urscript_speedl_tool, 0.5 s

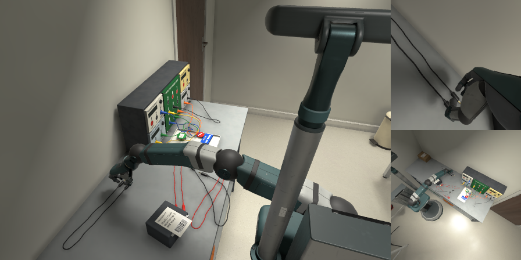R -322 815 731, 2 100 7, -95 0 31, 12, tips 18 28 106, 17 66 108, 6 44 75. Base. Camera 857, 0 58 81, 100 0 0

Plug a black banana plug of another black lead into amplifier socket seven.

speedl(in_tool([0.007, -0.001, 0.041, 0.00, 0.00, 0.00]), a=5)
rq_move(223)
set_thumb([0.000, 0.000, 0.000])
set_index([0.000, 0.000, 0.000])
set_middle([0.000, 0.000, 0.000])
set_base([0.000, 0.000, 0.000])
